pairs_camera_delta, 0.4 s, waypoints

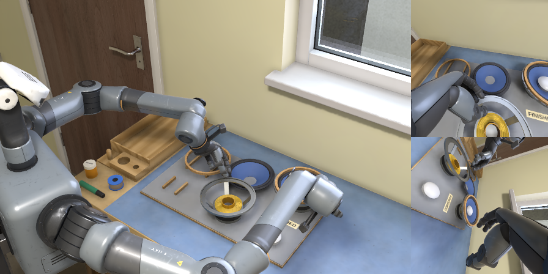R 337 179 1429, 59 44 68, -39 -58 72, 67, tips 17 5 124, 27 88 125, 6 89 125, -13 40 66. L 64 111 1647, 45 87 20, -7 26 -96, 16, tips 17 -31 123, 25 -64 125, 6 -63 124, -13 -40 67. Base. Camera 1193, -4 -80 -59

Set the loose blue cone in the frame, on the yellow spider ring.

R: grip=+1 thumb thumb_x=+0 thumb_y=+0 thumb_z=+0 index index_x=+0 index_y=+0 index_z=+0 middle middle_x=+0 middle_y=+0 middle_z=+0 ring ring_x=+0 ring_y=+0 ring_z=+0 | L: position x=-2 y=-11 z=+16 rotation rx=-11.0 ry=-17.4 rz=-14.0 grip=+1 thumb thumb_x=+0 thumb_y=+0 thumb_z=+0 index index_x=+0 index_y=+0 index_z=+0 middle middle_x=+0 middle_y=+0 middle_z=+0 ring ring_x=+0 ring_y=+0 ring_z=+1 | base forward=+0 left=+0 turn_left=+0.0
